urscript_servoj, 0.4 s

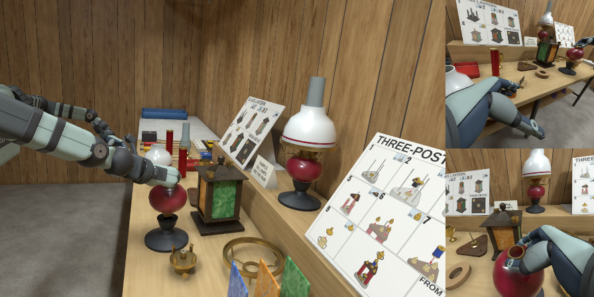R joints 125 52 32 103 -2 3 -8, 596 -186 191, 18 78 -60, 97 -22 1, 17, tips 13 18 104, 13 57 105, 5 38 53, -9 37 47. L joints 131 101 38 97 38 -41 -66, 400 364 109, -10 -81 -57, -99 13 0, 81, tips 13 10 103, 18 -89 104, 3 -90 105, -11 -90 102. Torso joints 709. Base. Camera 524 -988 502, 26 93 -25, 97 -25 8
servoj([2.1775, 0.9161, 0.5648, 1.8055, -0.0414, 0.0486, -0.1369]) # right
rq_move(203) # right
set_thumb([0.013, 0.018, 0.104]) # right
set_index([0.013, 0.057, 0.105]) # right
set_middle([0.005, 0.038, 0.053]) # right
set_ring([-0.009, 0.037, 0.047]) # right
servoj([2.2801, 1.7644, 0.6664, 1.6997, 0.6558, -0.7212, -1.1462]) # left
rq_move(0) # left
set_thumb([0.013, 0.010, 0.103]) # left
set_index([0.018, -0.089, 0.104]) # left
set_middle([0.003, -0.090, 0.105]) # left
set_ring([-0.011, -0.090, 0.102]) # left
set_torso([0.709])
set_base([0.000, 0.000, 0.0000])

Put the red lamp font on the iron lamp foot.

servoj([2.1597, 0.9036, 0.5563, 1.8045, -0.0520, 0.0735, -0.1614]) # right
rq_move(252) # right
set_thumb([0.015, 0.035, 0.100]) # right
set_index([0.015, 0.041, 0.100]) # right
set_middle([0.005, 0.037, 0.054]) # right
set_ring([-0.009, 0.036, 0.047]) # right
set_base([0.000, 0.000, 0.0002])
